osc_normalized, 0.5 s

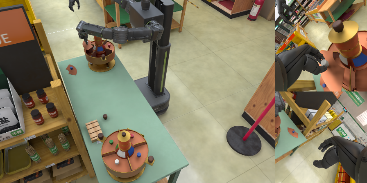R 512 -365 371, 0 0 -100, 97 25 0, 37, tips 13 14 105, 20 64 106, 5 64 105, -9 34 55, -18 33 50. L 531 -59 248, 0 1 -100, 9 100 1, 14, tips 12 -25 104, 20 -53 105, 6 -50 105, -8 -36 47, -18 -35 43. Base. Camera 767 1346 1170, -30 -61 -74, -90 43 1

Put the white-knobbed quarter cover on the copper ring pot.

[0.000, 0.002, 0.001, 0.000, 0.000, 0.000, 0.08, 0.000, 0.000, 0.000, 0.000, 0.000, 0.000, 0.000, 0.000, 0.000, 0.000, 0.000, 0.000, 0.000, 0.000, 0.000, -0.008, -0.008, -0.084, 0.000, 0.000, 0.000, 1.00, 0.014, -0.002, 0.007, 0.000, 0.000, 0.000, 0.000, 0.000, 0.000, 0.000, 0.000, 0.000, 0.000, 0.000, 0.000, 0.000, 0.000, 0.000]
